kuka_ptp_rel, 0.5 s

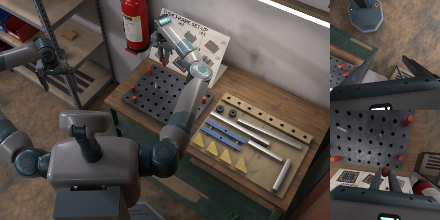R joints 87 26 -78 60 -97 98 -112, 772 -246 134, -1 0 -100, 59 81 0, 23. L joints 115 47 -102 116 -72 89 -113, 525 238 237, 0 0 -100, 0 100 0, 128. Torso joints 708. Base. Camera -490 -259 1510, 57 1 -82, -2 -100 -2

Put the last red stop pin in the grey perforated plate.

R: PTP_REL {A1 -2.32, A2 -0.99, A3 -0.80, A4 -1.31, A5 -1.04, A6 -2.77, A7 -0.33}
R: GRIP(13.3)
L: PTP_REL {A1 0.00, A2 0.09, A3 0.00, A4 0.05, A5 -0.02, A6 -0.01, A7 -0.03}
